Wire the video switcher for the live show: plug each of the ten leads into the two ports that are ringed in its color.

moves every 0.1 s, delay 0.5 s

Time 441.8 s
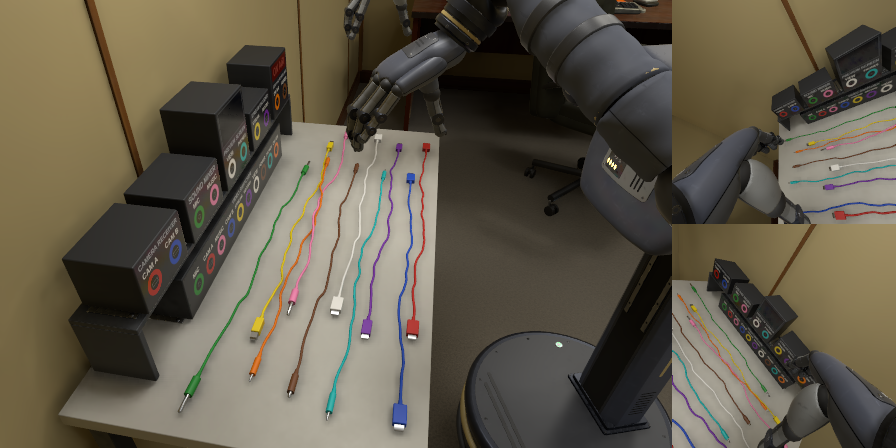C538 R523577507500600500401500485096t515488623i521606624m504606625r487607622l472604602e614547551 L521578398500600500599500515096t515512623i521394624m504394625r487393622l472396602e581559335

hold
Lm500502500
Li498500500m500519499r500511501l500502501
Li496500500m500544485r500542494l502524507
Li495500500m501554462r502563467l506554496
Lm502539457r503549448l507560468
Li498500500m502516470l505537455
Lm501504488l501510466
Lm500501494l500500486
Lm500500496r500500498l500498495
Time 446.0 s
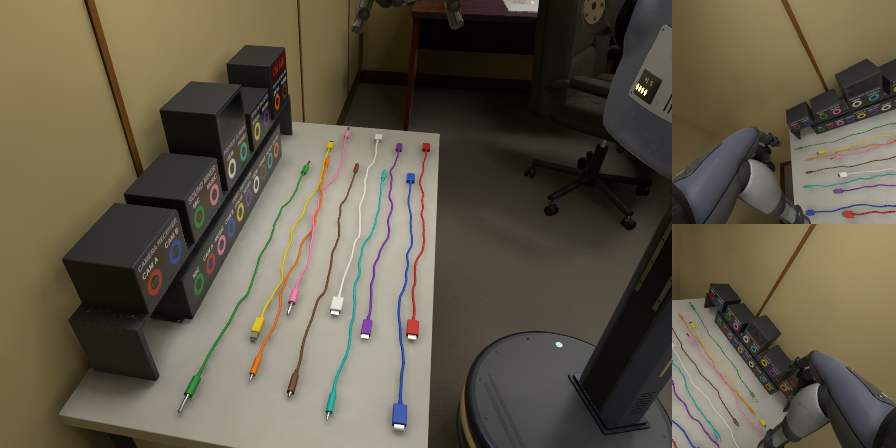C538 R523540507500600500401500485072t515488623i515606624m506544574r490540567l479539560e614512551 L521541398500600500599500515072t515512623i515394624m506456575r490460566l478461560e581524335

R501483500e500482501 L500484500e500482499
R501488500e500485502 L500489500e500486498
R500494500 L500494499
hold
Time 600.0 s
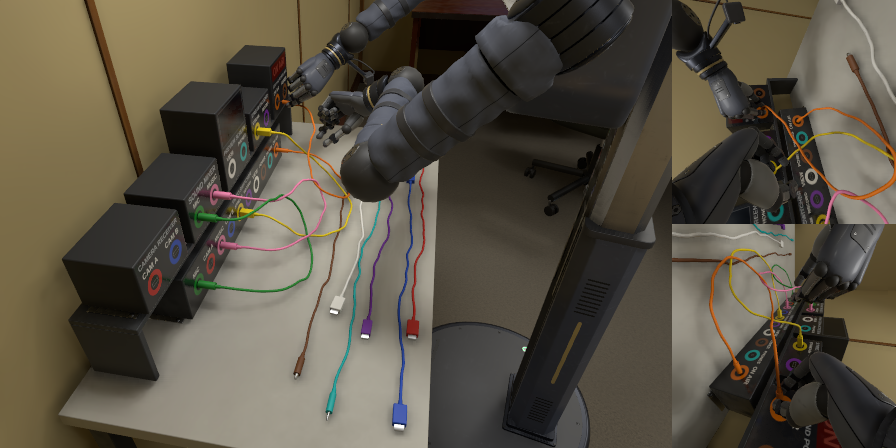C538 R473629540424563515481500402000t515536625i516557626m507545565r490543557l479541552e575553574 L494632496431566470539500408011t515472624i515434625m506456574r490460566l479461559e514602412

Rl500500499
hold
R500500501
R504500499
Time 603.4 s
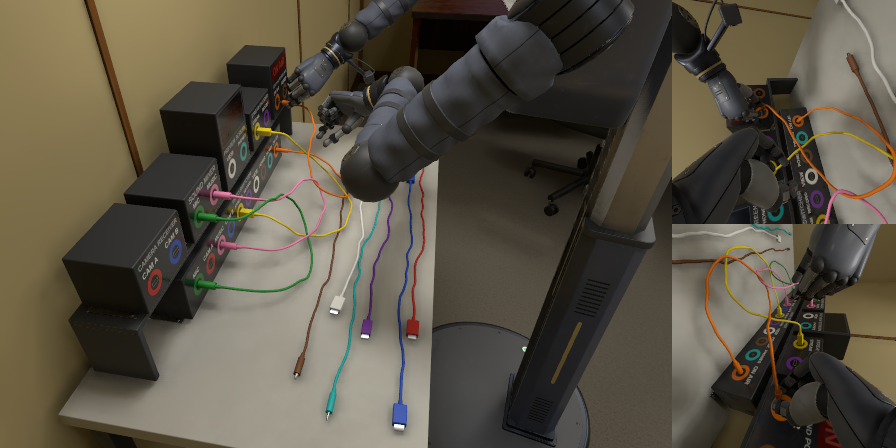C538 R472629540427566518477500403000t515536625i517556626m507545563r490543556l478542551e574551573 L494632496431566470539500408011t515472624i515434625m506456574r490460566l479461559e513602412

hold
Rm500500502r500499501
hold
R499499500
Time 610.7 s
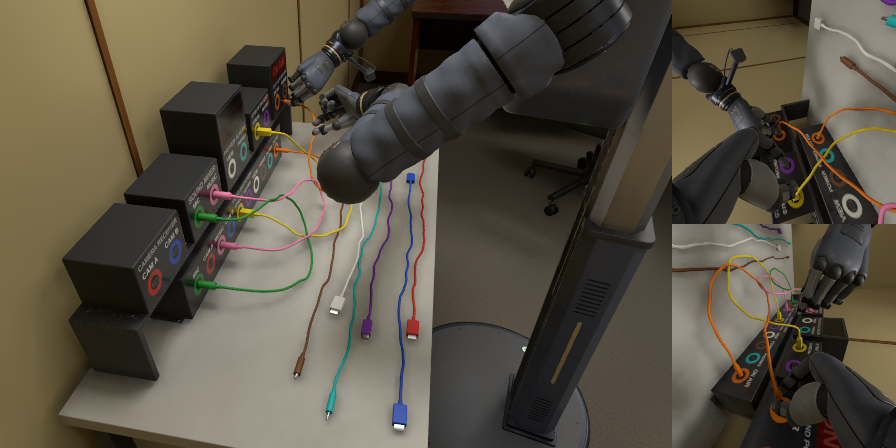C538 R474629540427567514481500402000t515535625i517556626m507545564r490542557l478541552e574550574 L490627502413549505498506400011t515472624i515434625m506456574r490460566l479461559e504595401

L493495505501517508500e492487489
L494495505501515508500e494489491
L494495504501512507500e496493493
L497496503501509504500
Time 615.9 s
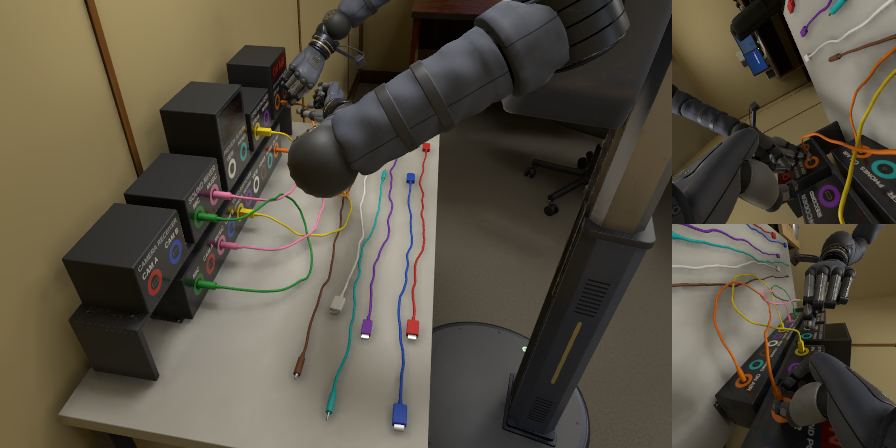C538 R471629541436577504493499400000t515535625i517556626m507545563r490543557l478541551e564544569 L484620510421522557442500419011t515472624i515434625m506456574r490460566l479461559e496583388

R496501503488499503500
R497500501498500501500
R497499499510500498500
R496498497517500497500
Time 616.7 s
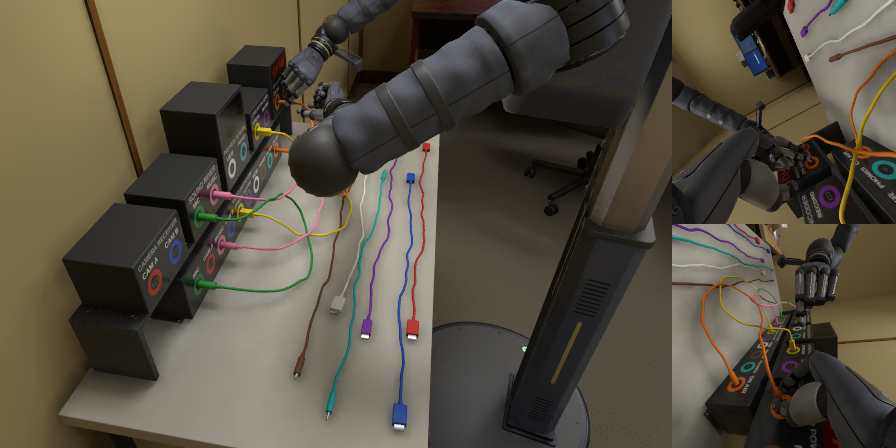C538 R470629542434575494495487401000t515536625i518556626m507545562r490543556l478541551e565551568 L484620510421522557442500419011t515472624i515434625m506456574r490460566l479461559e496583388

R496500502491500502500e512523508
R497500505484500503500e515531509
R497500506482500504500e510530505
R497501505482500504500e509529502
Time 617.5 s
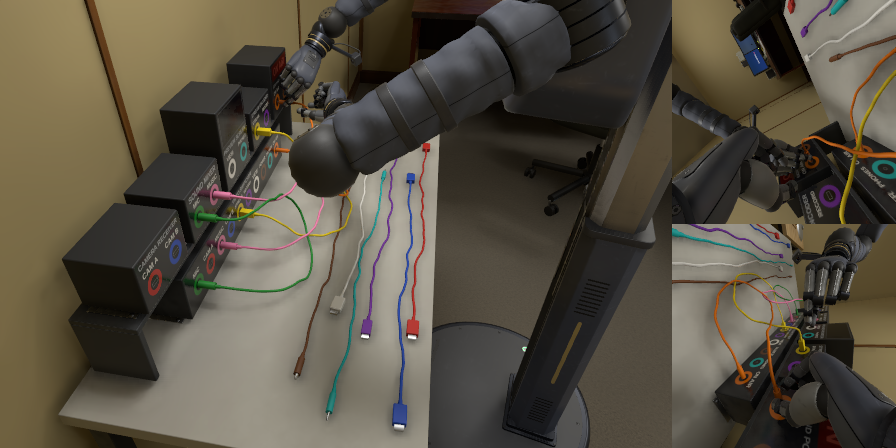C538 R470628541436577502495499400000t516536625i518556626m507545562r490543556l478541551e564546568 L484620510421522557442500419011t515472624i515434625m506456574r490460566l479461559e496583388

R495499499512500498500
hold
hold
hold
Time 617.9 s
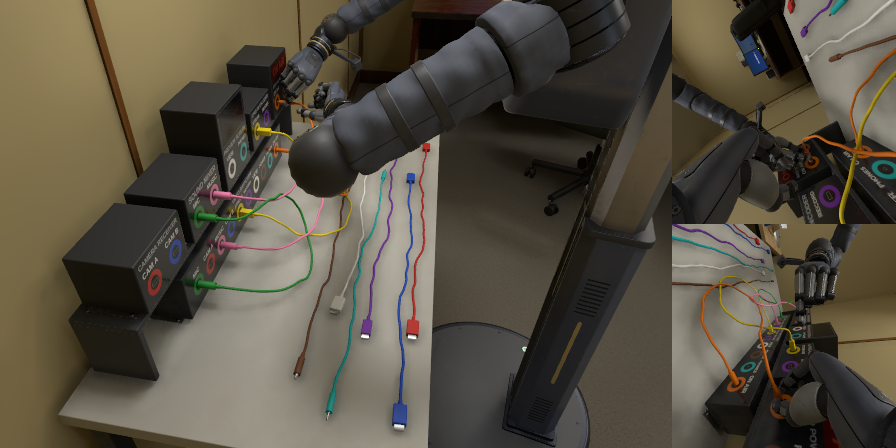C538 R470629542434575492495485401000t516536625i518556626m507545562r490543556l478541551e566554569 L484620510421522557442500419011t515472624i515434625m506456574r490460566l479461559e496583388

R495500502496502501500t499525490i503473487
R494500502491503502500t501531486i505468482
R494500503488503503500i505467482
R493500504489503503500t501532485
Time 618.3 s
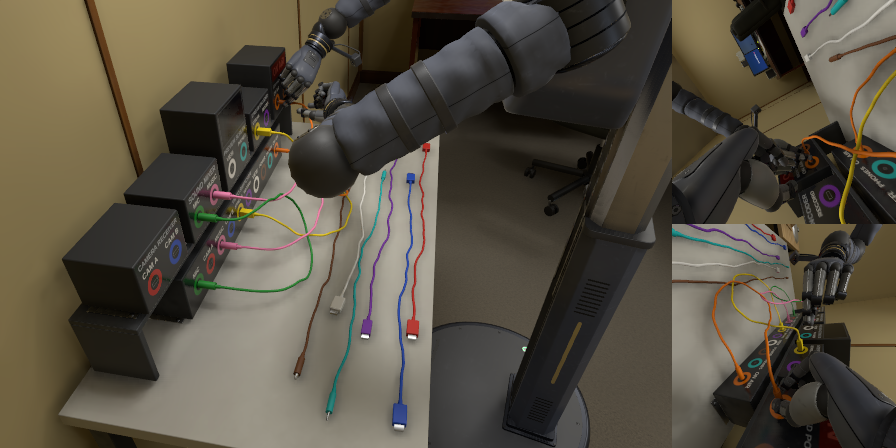C538 R470629541436577502495499400000t516536625i518556626m507545562r490543556l478541551e564548568 L484620510421522557442500419011t515472624i515434625m506456574r490460566l479461559e496583388

R493499502499504501500
R492499500510504498500
R491498499517503497500
R491499498519501497500
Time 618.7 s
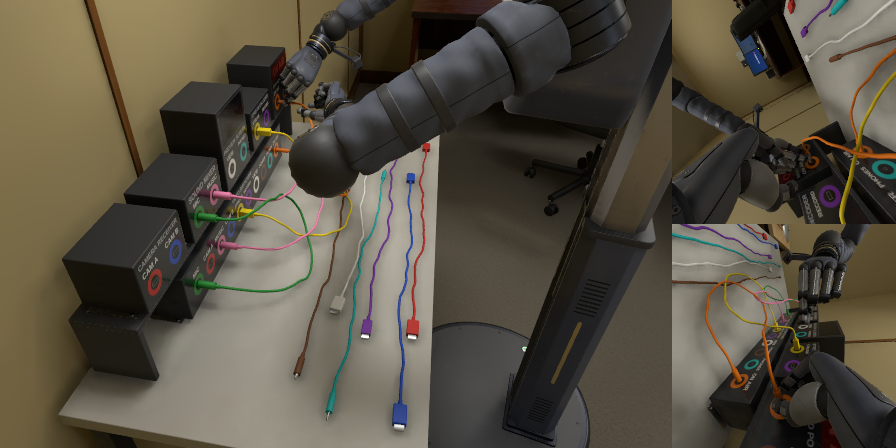C538 R469629541435576497493490401000t516536625i517555626m507545562r490543556l478541551e565550569 L485620510421522557442500419011t515472624i515434625m506456574r490460566l479461559e496583388

R492499499518501498500
R492499500515501498500
R492499502503500500500
R493499504491500503500
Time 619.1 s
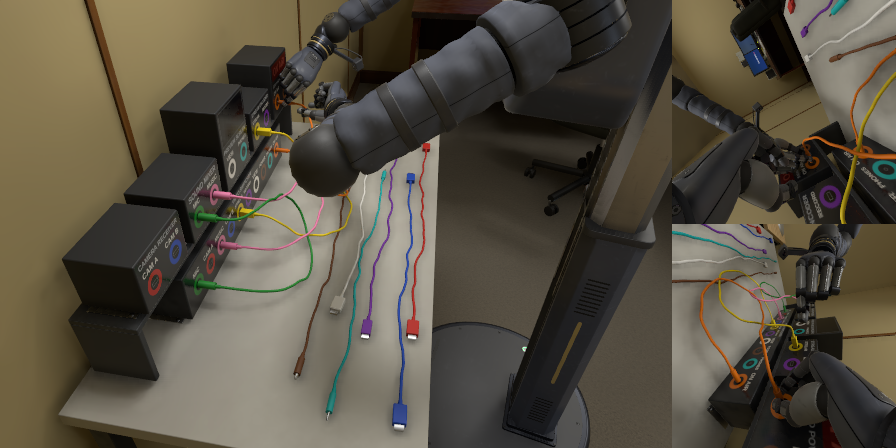C538 R469629541436577502489493401000t516536625i517555626m507545562r490543556l478541551e566551569 L485620510421522557442500419011t515472624i515434625m506456574r490460566l479461559e496583388

R494499505484500504500
R494499506482500504500
R493500506483500504500
R493500505486501504500
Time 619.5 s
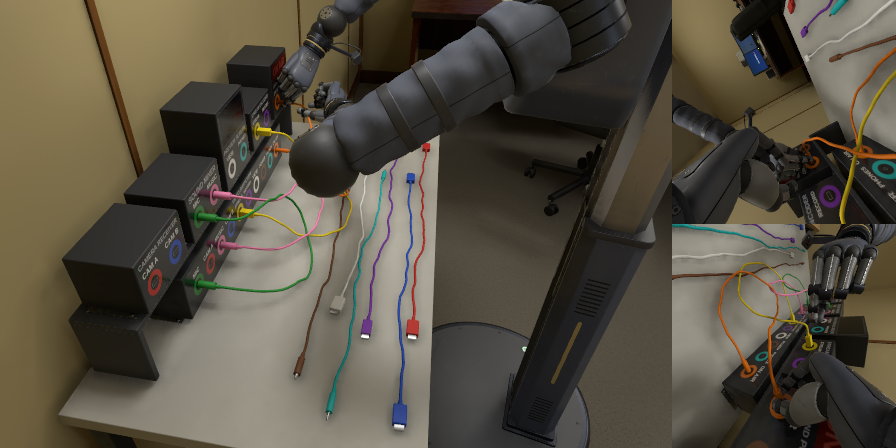C538 R469629541439577519488515402000t516536625i517555626m507545562r490543556l478541551e560539566 L484620510421522557442500419011t515472624i515434625m506456574r490460566l479461559e496583388

R493499503496501502500
R492499501507501500500
R492499500512501499500 L498501500
R492499500512500499500t500532486i506467482l500501500
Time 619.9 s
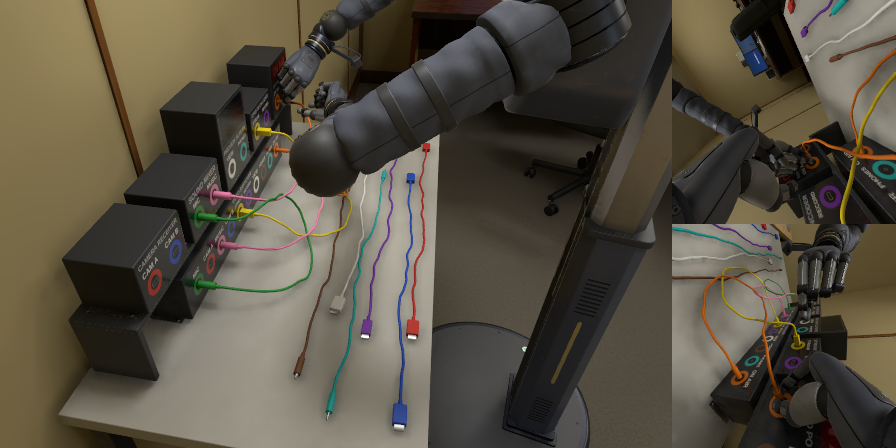C538 R468629541436577501488492401000t516536625i517555626m507545562r490543556l478541551e565549569 L485620510421522557442500419011t515472624i515434625m506456574r490460566l479461559e496583388

R492499501508500499500
hold
hold
R497500501500500501500t499525490i504475488 L499501500
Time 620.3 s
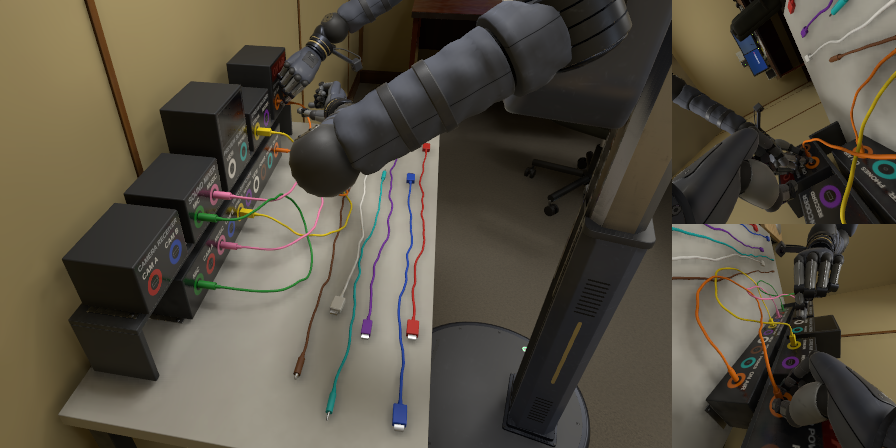C538 R468629541435576500488490401000t516536625i517555626m507545562r490543556l478541551e566553569 L485620510421522557442500419011t515472624i515434625m506456574r490460566l479461559e496583388

R500500500t499509498i501491497 L500500499
R499500500500500500500t500499500i500501500
R500499500t501498500i500502500 L501500499
R502499500t501497500i500503500 L503500497500498499500
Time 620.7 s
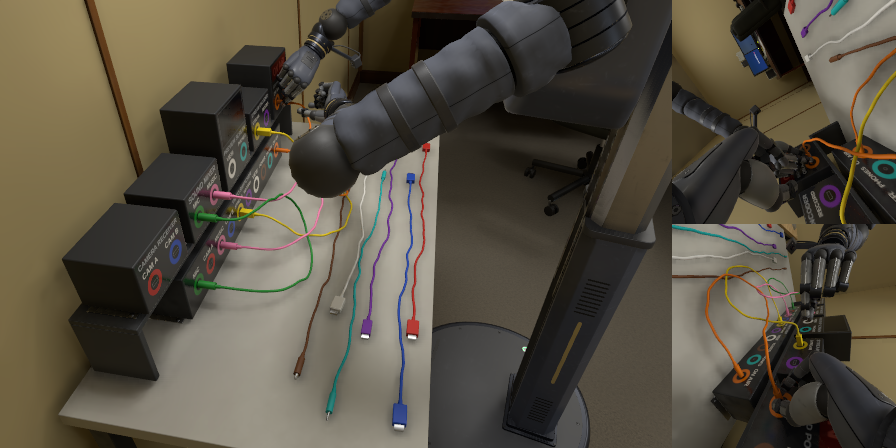C538 R468629541437577507488499401000t516536625i517555626m507545562r490543556l478542551e564548568 L485620510421522557442500419011t515472624i515434625m506456574r490460566l479461559e496583388

R506499499t500497499i500504499 L505500493499496498500
R513497497500502500500t499493499i498509499m500499505r500498504l501498503 L509499487498494495500
R520495496500505500500t499496499i499507500m500499504l501497505 L514498480497492493500
R528493494499508500500i499504500m500499508r500498507l500499503 L519498474496489491500
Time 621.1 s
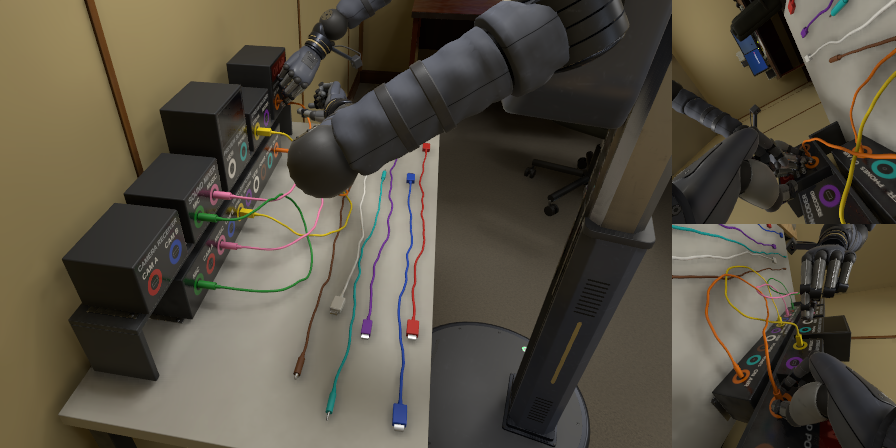C538 R468628541436577507488499401002t516534626i517557626m507545562r490543556l478542551e565548569 L485620509421522557442500419011t515472624i515434625m506456574r490460566l479461559e496583387

R534492492499510500500r500500504l500499505 L521498470495487489500
R537492492500511500500m499501504r500500504 L521499467495486489500e502499490
R538494492500512500500m499500502l501499504 L519500465495486489500
R537500491500512500500m500500502r500500502 L516501461495486488500
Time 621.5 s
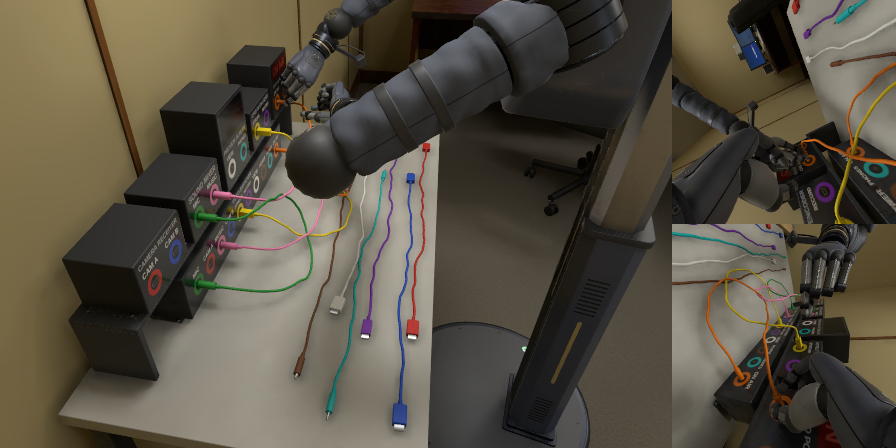C538 R472628540437577508486499401011t516528625i516563625m507544565r490542558l478541552e567546570 L487620505419528551447502415011t515472624i515434625m506456574r490460566l479461559e496582386

R533506491501513500500m500500502 L513502459495486489500
R523508493501514500500t500501500m500500502r500499501 L509503462497485493500
R513507495502514501500 L505504468499483496500e510511491
R508507497502514502500e503515501 L501505471500481499500e511514495
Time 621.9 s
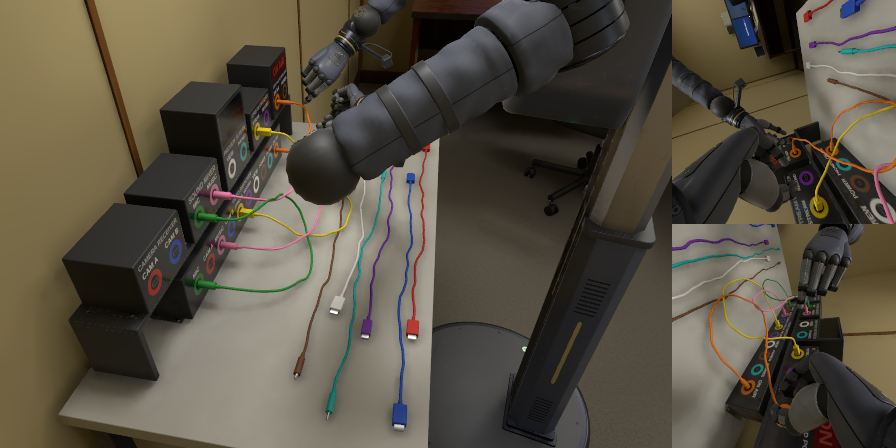C538 R487624538438577517471498404012t515528624i515565625m506544571r490541564l478539558e579540576 L496620491416544533464502407011t515472624i515434625m506456574r490460566l479461559e496581381

R506507497502514502500e504520500 L499506472501481500500e512514495
R507508497503514502500e502523499 L497507469501481501500e513512492
R507508497503514502500 L495508465501481501500e513510488
R506509497502514502500 L494508462501481501500e513508485
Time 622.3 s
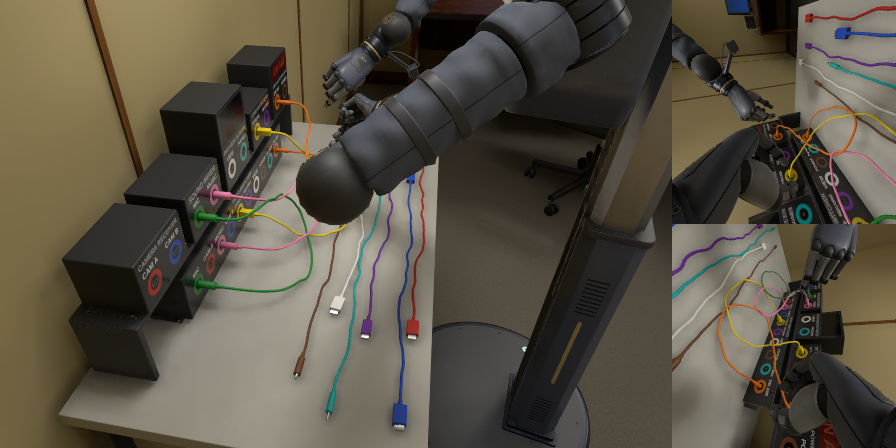C538 R499626535443576530452499412012t515528624i515566625m506543574r490540566l479539560e587539579 L501621473418556512486501401011t515472624i515434625m506456574r490460566l479461559e500583374

R506510496502514502500 L493509462500482501500e512506485
R505511496503514502500 L492509462500482501500e511503485
R505512497503514502500 L493509463501481501500e511503486
R505512498503514502500 L493509462501481501500e511502486
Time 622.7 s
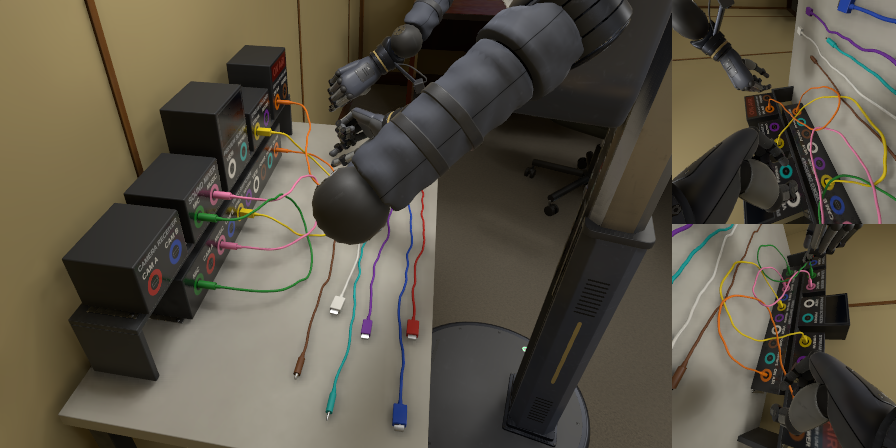C538 R502630534449573545435500424011t515529624i515566625m506543574r490540566l479539560e588547579 L500624459418557490514502401011t515472624i515434625m506456574r490460566l479461559e505588370

R505512497503514503500 L493509462500481500500e510500486
R505512497502514503500 L492509462500481500500e509499486
R505513497502514502500 L492509462501482501500e508498486
R505513498503514502500 L492509462501482501500e508497486
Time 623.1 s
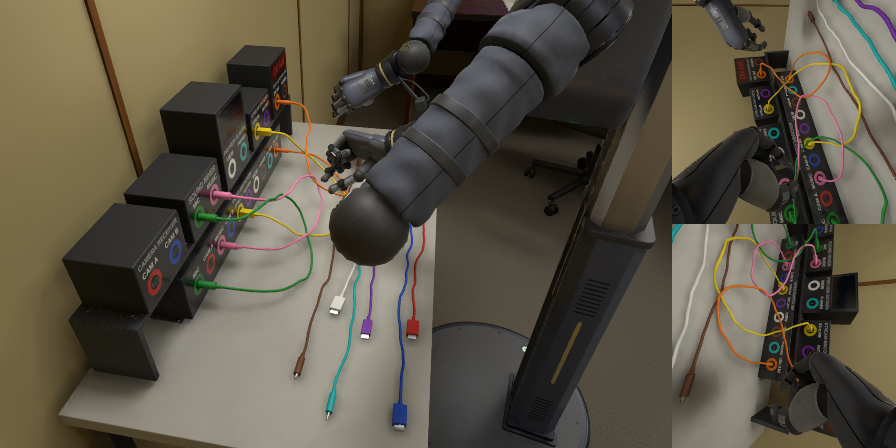C538 R505634533457570557421501439011t515529624i515566625m506543574r490540566l479539560e584555577 L497628442423556469540504408011t515472624i515434625m506456574r490460566l479461559e510591363

R505513497503514502500 L492509462500481500500e508496487
R505512497502514502500 L492508464500481500500e507497489
R505512497502514502500 L493508467501481501500e506498491
R505513498503514502500 L494508472501482501500
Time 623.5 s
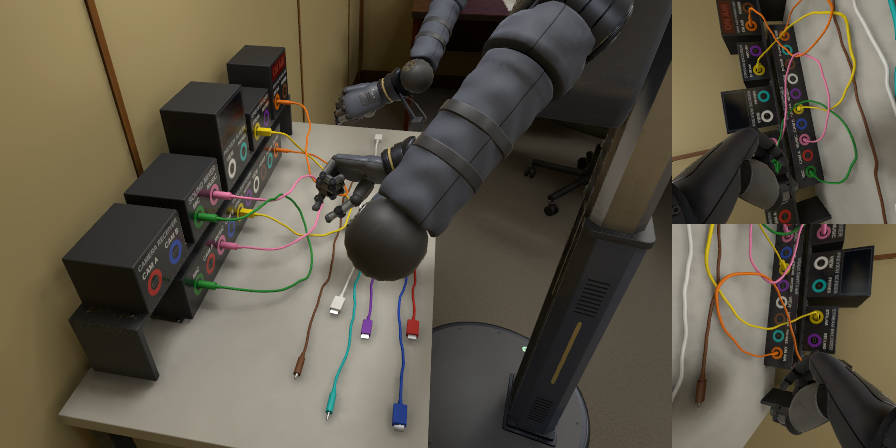C538 R508639533468567567410499457011t515529624i515566625m506543574r490540566l479539560e579563573 L494632425435556449564505423011t515472624i515434625m506456574r490460566l479461559e514591357

R504513498503515502500 L494509474500482501500
R504513498502515502500 L493513471500485500500
R504512498502514502500 L493517465501488500500
R505512498503513501500 L493522460501490500500
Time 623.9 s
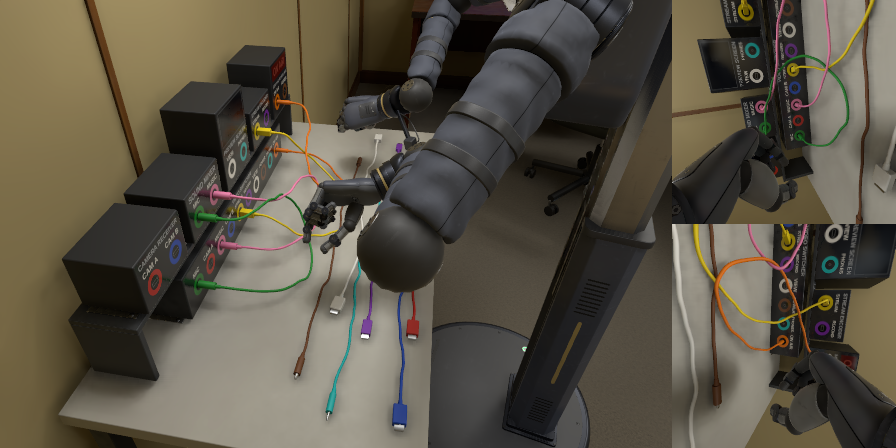C538 R510645532481564575403498477011t515529624i515566625m506543574r490540566l479539560e573573566 L492636408451557434583506444011t515472624i515434625m506456574r490460566l479461559e517589351

R505511498503513501500 L493527460500492501500
R504509498502511502500 L493528465500493500500e505493490
R503507499501508502500 L494525472500493500500
R502505500501505501500 L496518481500495500500
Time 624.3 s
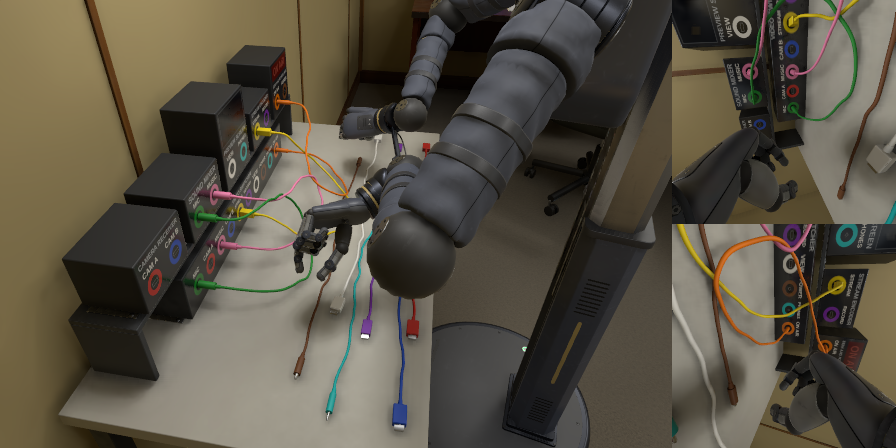C538 R513650531496561579400495499011t515529624i515566625m506543574r490540566l479539560e569582559 L489640395468557424594507466011t515472624i515434625m506456574r490460566l479461559e520589348

R501503500500503500500 L499511489501497500500
R501502500500502500500 L500505495
hold
hold
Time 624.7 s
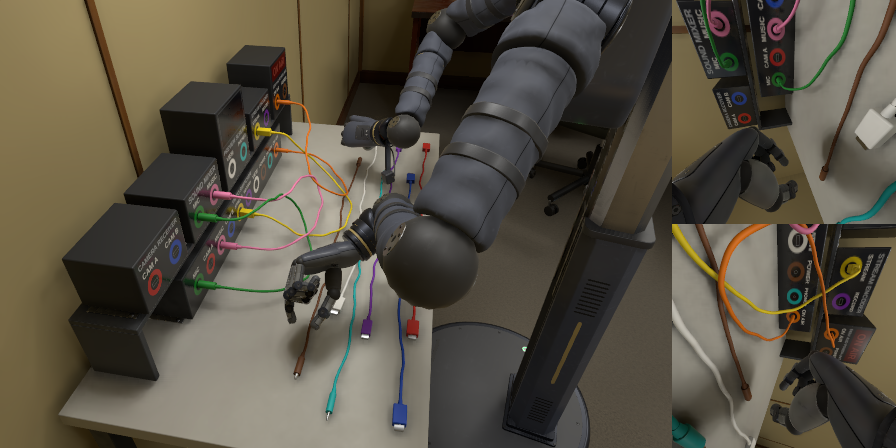C538 R515654530509558581402492516011t515529624i515566625m506543574r490540566l479539560e568589551 L487652378477557421597508478011t515472624i515434625m506456574r490460566l479461559e524585342

hold
hold
R500502500 L499502500
R500506500500499500500e497500498 L499506499499501500500
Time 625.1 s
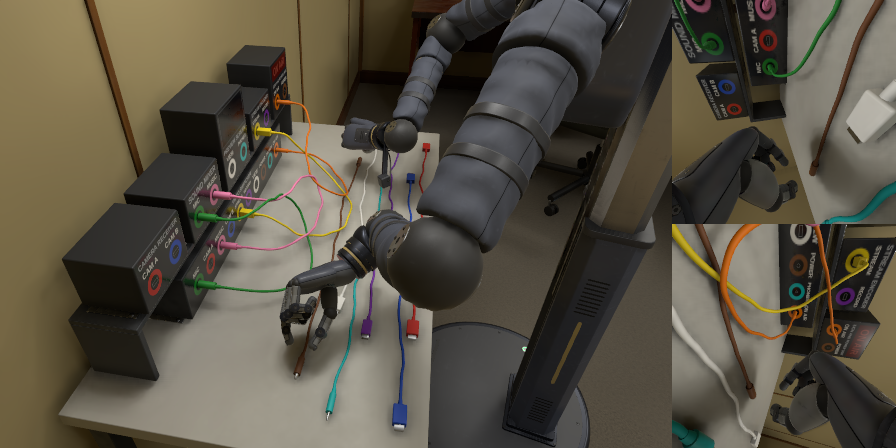C538 R516656530513558581403492521011t515529624i515566625m506543574r490540566l479539560e567591549 L486656374480558421598508482011t515472624i515434625m506456574r490460566l479461559e525585341

R500513499 L499512497499502500500
R499518499500499500500 L499517496499502500500
R500522500500499499500 L498519497500502500500
R500520500 L499519498
R501515500 L500515499
R501509500 L501509500
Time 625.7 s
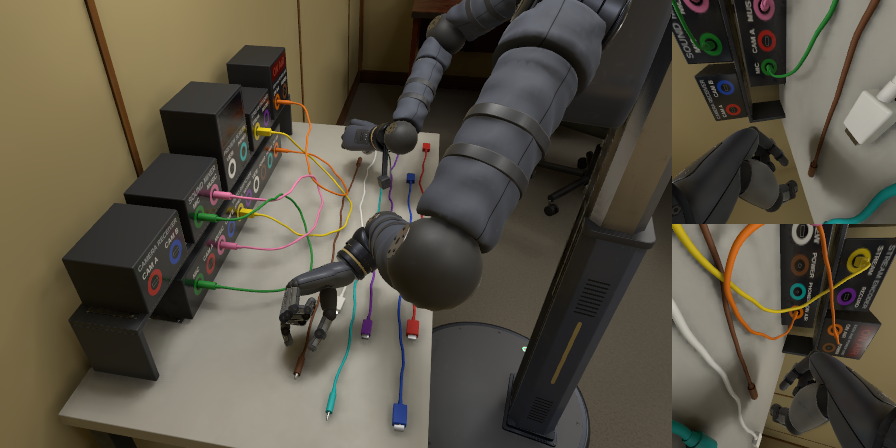C538 R516657530512558581402492520011t515529624i515566625m506543574r490540566l479539560e567591549 L486657374480557420598508481011t515472624i515434625m506456574r490460566l479461559e525586341

R500505500
L500502500
Rt503499500 Lt502500501
hold
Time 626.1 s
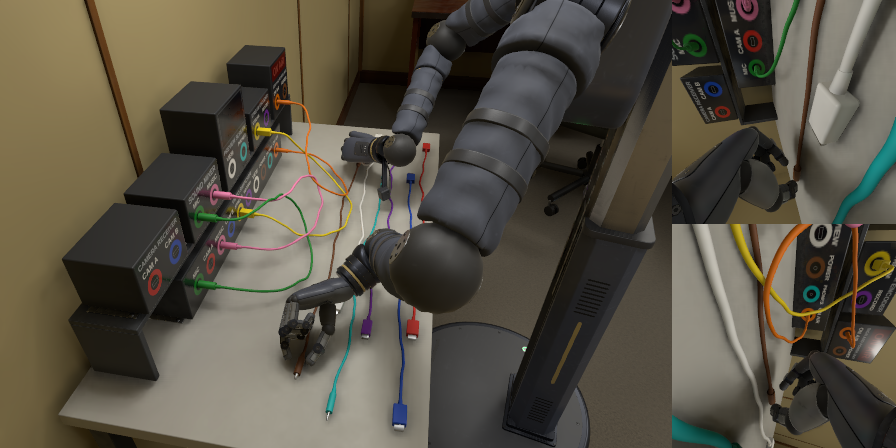C538 R516665530512557581402493519011t515529624i515566625m506543574r490540566l479539560e567594545 L485665373478557421597508479011t515472624i515434625m506456574r490460566l479461559e526588343

Rt504503500i500496500 Lt504501501
Rt503504501
Ri500495500 Lt505501500
Rt503505500i500495500
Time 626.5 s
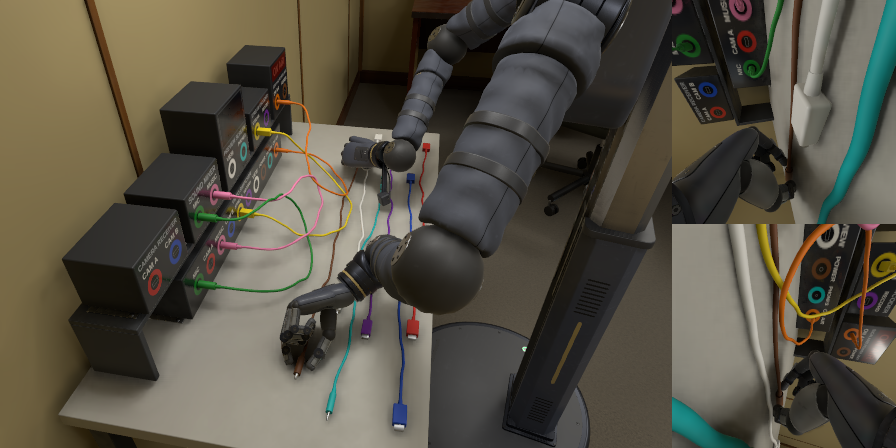C538 R516668530512557581402493519011t512529624i515566625m506543574r490540566l479539560e568596544 L485667373478557421597508478011t513471624i515434625m506456574r490460566l479461559e526590344

Rt503507500i501495500 Lt506501500
Ri501494500
Rt503506500i501493500
Rt503501499 L500501500t507501501
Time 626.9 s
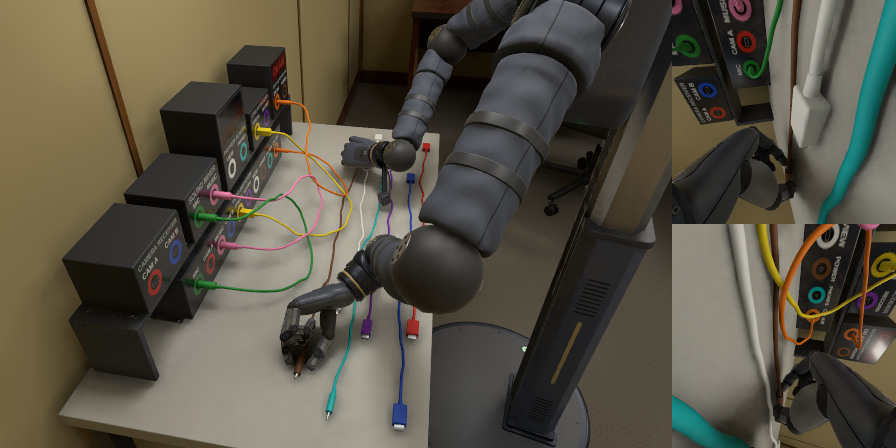C538 R516668530512557581402493519008t512530624i515563626m506543574r490540566l479539560e568596544 L485667373478557421597508478010t513471624i515434625m506456574r490460566l479461559e526590344

R501502501500500500500t503506498i501493497m500500499l500500499
Rt503508498i502492497m500500497r500500497l500500498 Lt507501501
Rt503510498i502492497l501500497 Lt508501501
Rt502508498m500500497r500500497
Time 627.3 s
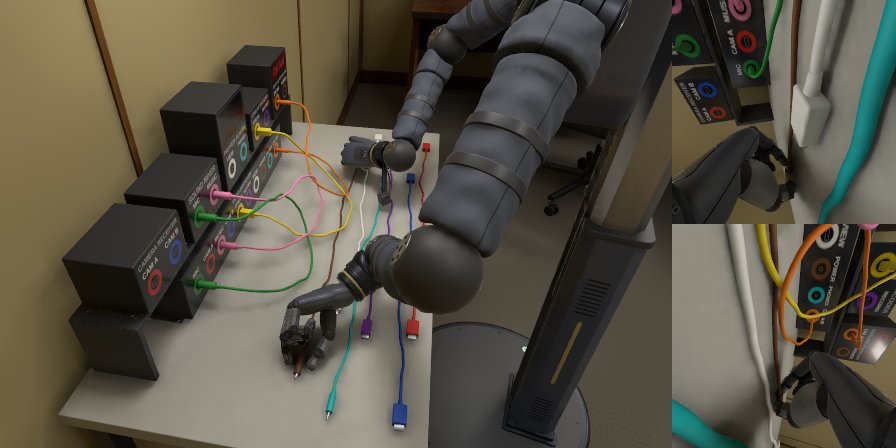C538 R515667530511557581402492519002t513535625i515559627m506543574r490540566l479539560e567596544 L485667373478557421597508479011t513471624i515434625m506456574r490460566l479461559e526590344

Rt502508498i501491497m500500497r500500497l501501497
Lt508502500
Rm500500497r500501498l500501498
hold
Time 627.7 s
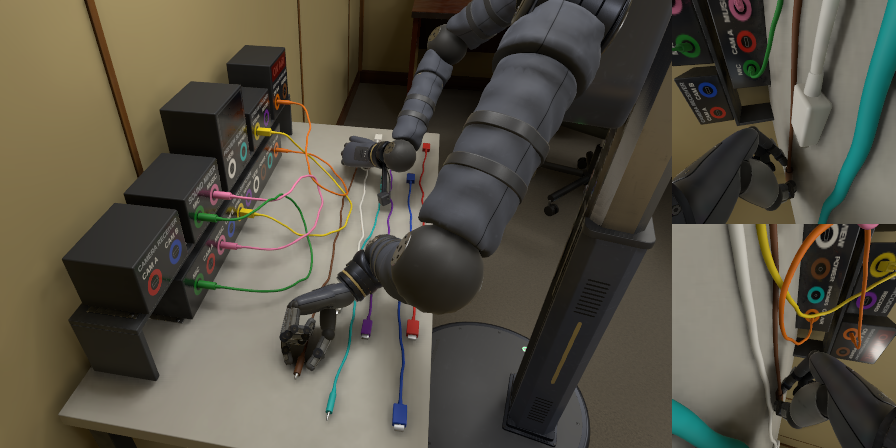C538 R515667530511557581402492519000t513536625i516558626m506543572r490540564l479539558e568596544 L485667373478557421597508478011t513471624i515434625m506456574r490460566l479461559e526590344

Lt509502500
R500500500m500501499r499501499l500501499
R500498499
R500494499
R500490498t501506498i501492498 Lt509501501
R499488497l500499501
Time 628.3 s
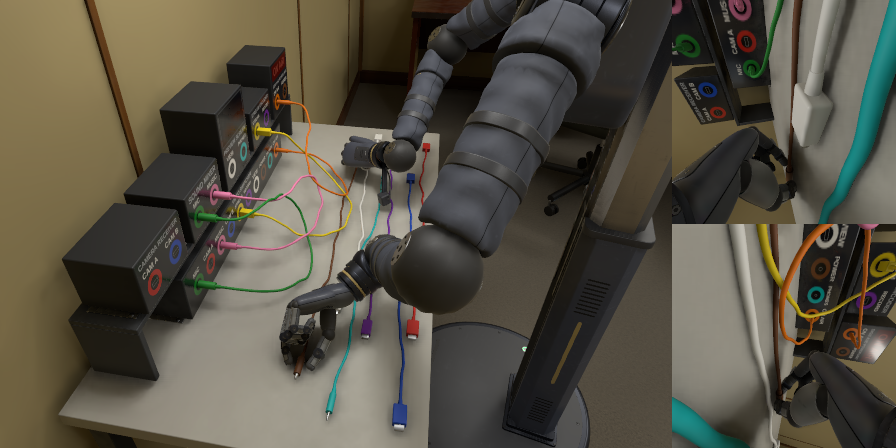C538 R516667530511557581402492519000t513536625i516558626m506544568r491541560l479540554e568596544 L485667373478557421597508478011t514472624i515434625m506456574r490460566l479461559e526590344

R499487497m500499501r500500501e496493503 Lt510501501
R499490498i501493498
R499494498
hold
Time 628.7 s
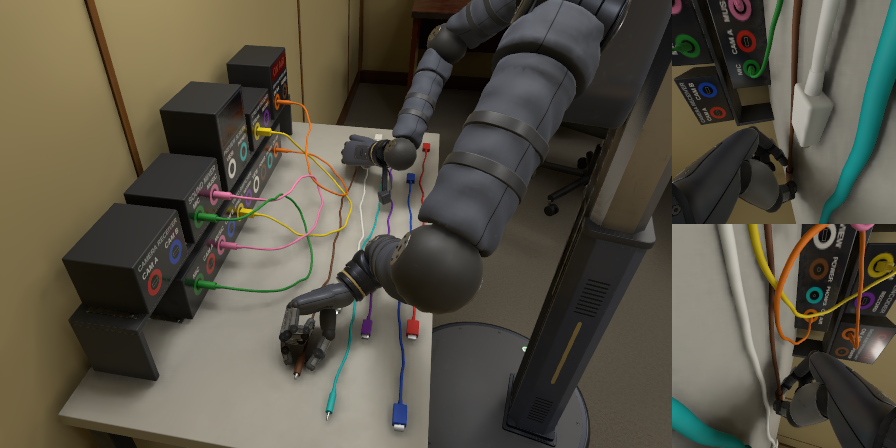C538 R516666530511557581402492519000t514536625i516558626m506545567r490541559l479541553e568595545 L485667373478557420597508478012t514472624i515434625m506456574r490460566l479461559e526590343

hold
hold
Lt510501500
L501502500
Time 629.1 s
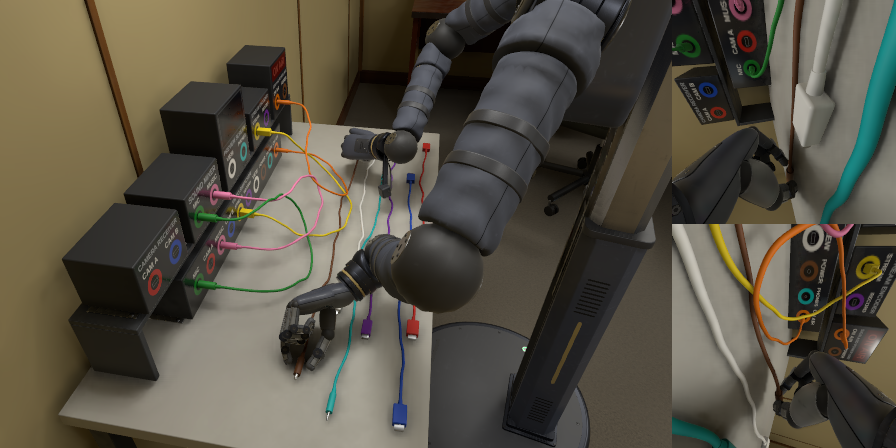C538 R516661529511557581402492519000t513535625i516557626m506544568r490541560l478540554e566593546 L485667373478556420597508478011t515472625i515434625m506456574r490460566l479461559e526589344

L501497500
L500491501
L500481501
R500499500 L500473500t501500500e495486491
L500475500t493499500e495487493
L500483500t492499500
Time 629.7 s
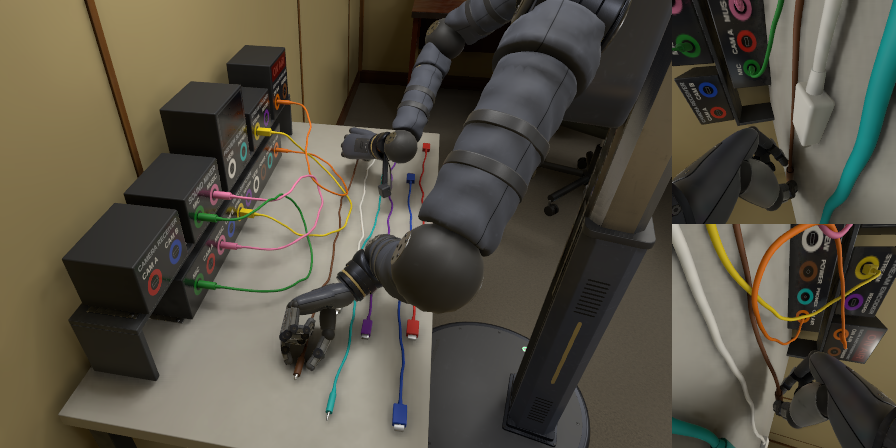C538 R515661529511557581402492519000t513535625i516557626m506544568r490541560l478540554e566593546 L485667373478556420597508478011t515472624i515434625m506456574r490460566l479461559e526589343

L500492500t494499500
Lt497500500
L500500500
hold
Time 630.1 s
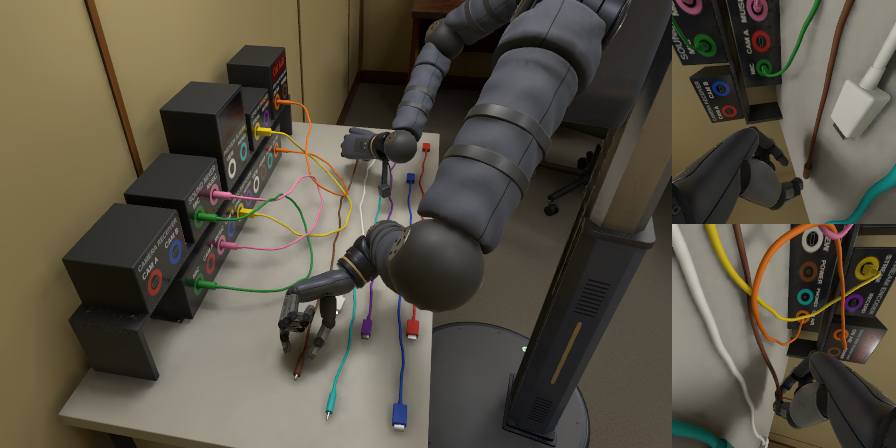C538 R515661528511557581402492519000t513535625i516557626m506544568r490541560l478540554e566593546 L485658373478557421597508478012t523473625i515434625m506456574r490460566l479461559e525585341

hold
L500503500
L500507499500499500500
L500514499
L500519499500499500500
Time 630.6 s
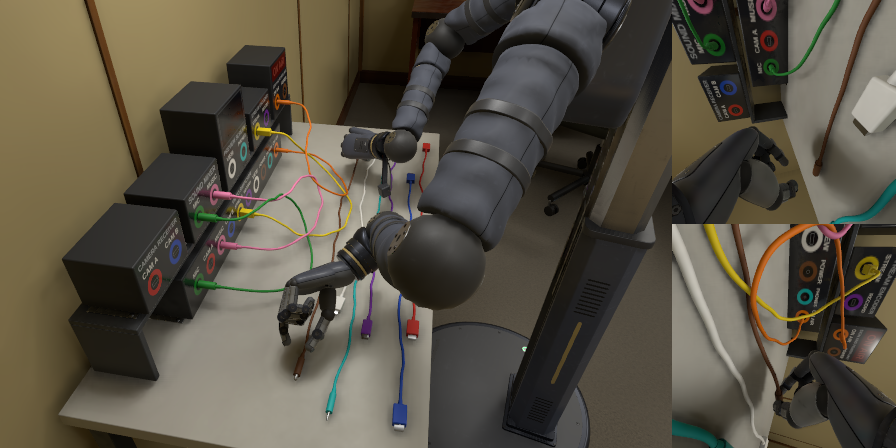C538 R515661529511557581402492519000t513535625i516558626m506544568r490541560l478540554e566593546 L485655373478557421597508479011t515472625i515434625m506456574r490460566l479461559e525583339

L500521499500499500500
L500521499
L500516499
L501510500
L500504500
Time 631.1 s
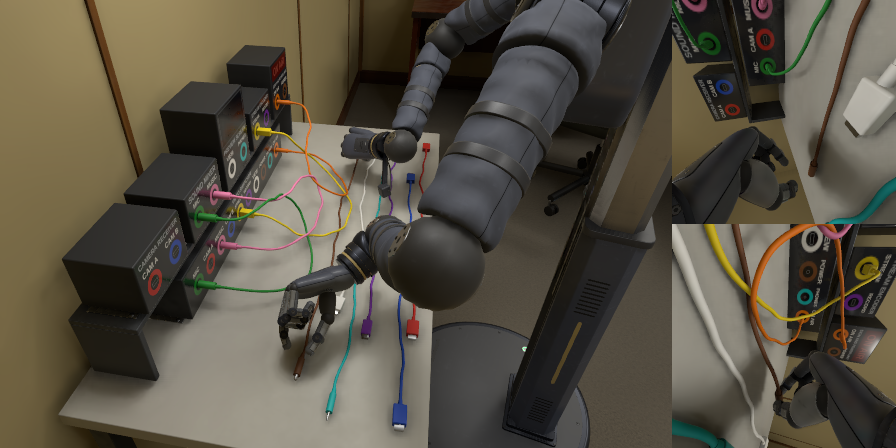C538 R515661528511557581402492519000t513535625i516558626m506544568r490541560l478540554e566593546 L485658373479557421598508479011t515472625i515434625m506456574r490460566l479461559e525585340

hold
Lt503501500
Lt504501500
hold
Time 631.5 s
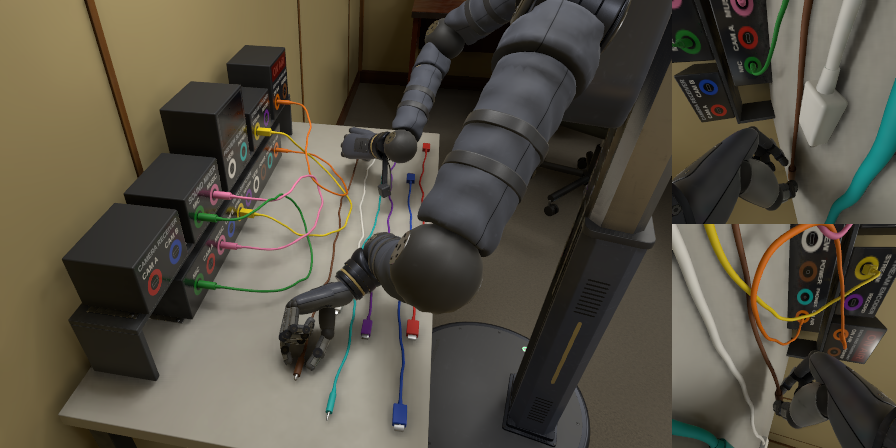C538 R515661528511557581402492519000t513535625i516558626m506544568r490541560l478540554e566593546 L485667372480557420598508480011t515472625i515434625m506456574r490460566l479461559e526589343

Lt504496500i500503500
L500501500t503496500
Li500504500
Lt503496500i500504500
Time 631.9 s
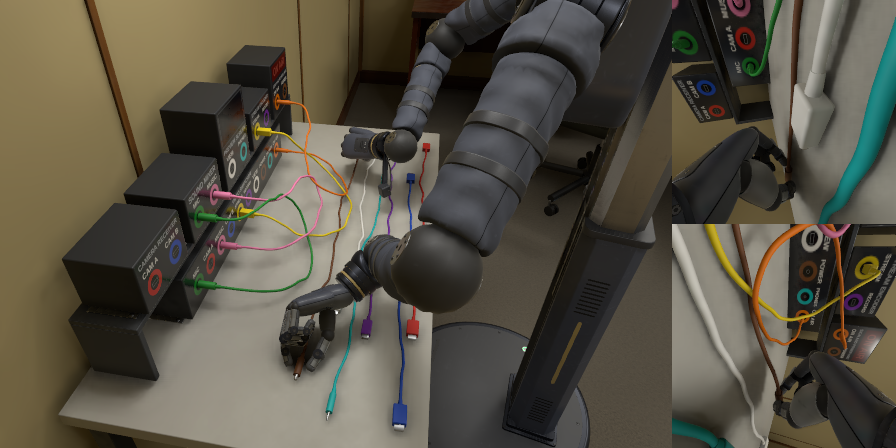C538 R515661529511557581402492519000t513535625i516558626m506544568r490541560l478540554e566593546 L485667372480557420598508480011t512471624i515434625m506456574r490460566l479461559e526590344

Lt503496500i500504500
L500501500t503496500i501504500
Lt503495500i501505500
Li501505500
Lt502495500i500506500
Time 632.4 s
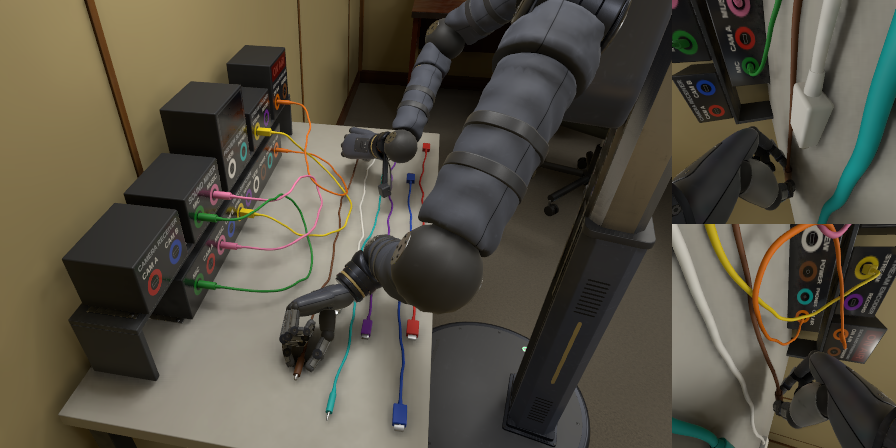C538 R515661529511557581402492519000t513535625i516558626m506544568r490541560l478540554e566593546 L485668372480557420598508480007t512470624i516437625m506456574r490460566l479461559e526590344

Lt502498499i500504498
Lt503494498i502507497m500500497r500500498l500500498
Li501507497r500500497
Lt502493499i501508498m500500497r500500497l501500497
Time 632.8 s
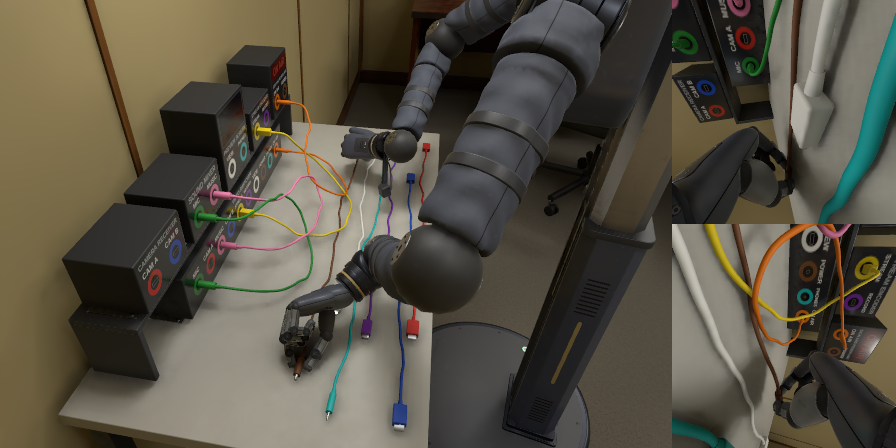C538 R515661529511557581402492519000t513535625i516558626m506544568r490541560l478540554e566593546 L485667372479557420598508480002t513466624i516440626m506456574r490460566l479461559e526590344

Lm500500497r500500497
Lm500500497r500500497l501499498
hold
Lm500500497r500499498l500499498
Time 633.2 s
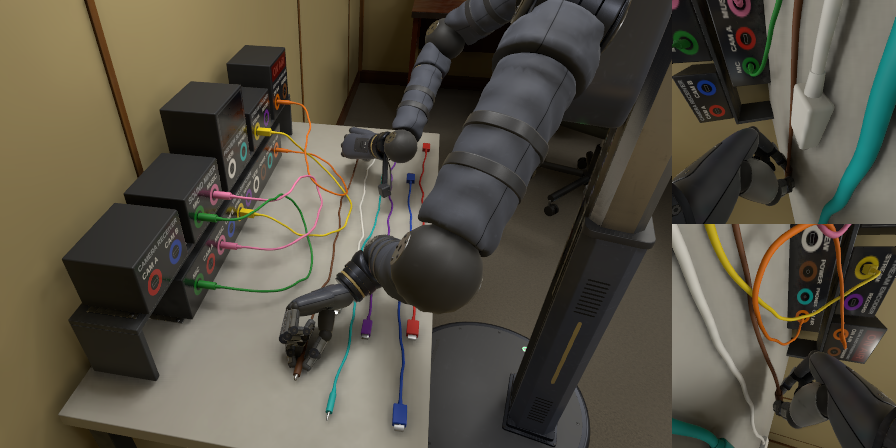C538 R515661529511557581402492519000t513535625i516558626m506544568r490541560l478540554e566593546 L485667372479557420598508480001t513465624i516442626m506456574r490460565l479461559e526590344

hold
hold
L500500500
L501498500
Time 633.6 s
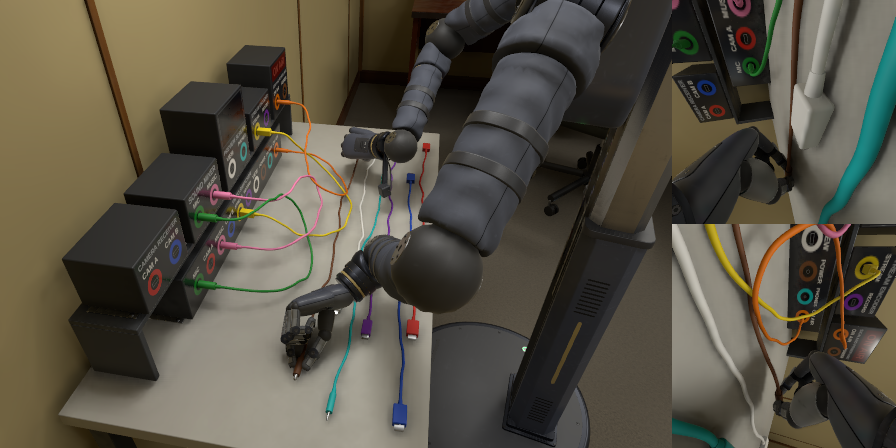C538 R515661529511557581402492519000t513535625i516558626m506544568r490541560l478540554e566593546 L485667372479557420598508480000t513464624i516442626m506456570r490460562l479461556e526590344

L501494501
L500490502t502495498i501506498r500499500
L500487503m500500501l500500501
L501487503
L501490503t501495499
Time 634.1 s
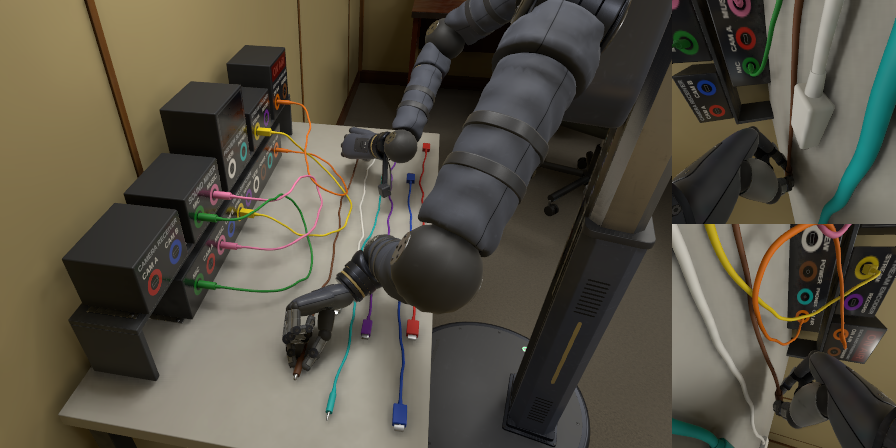C538 R515661529511557581402492519000t513535625i516558626m506544568r490541560l478540554e566593546 L485667372479557420598508480000t513464625i516442626m507456567r490459560l479459554e526590344

L500494502
L500497501
Lt500494498i501505499r500500501
hold
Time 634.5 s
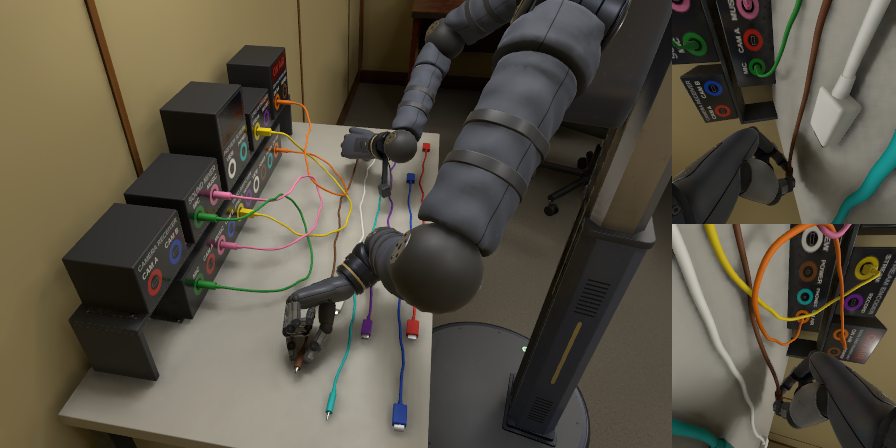C538 R515661529511557581402492519000t513535625i516558626m506544568r490541560l478540554e566593546 L485663373479557421598508480001t514465624i516443626m507456567r490458560l478459554e526588343

hold
hold
R501498501500498500500t500509498i502492497 L503497503500501500500t501494499i501507498
R502495502500497500500i502491497m500500499r500500499 L508492506500504500500t501493498i501508497r500500499e498496499
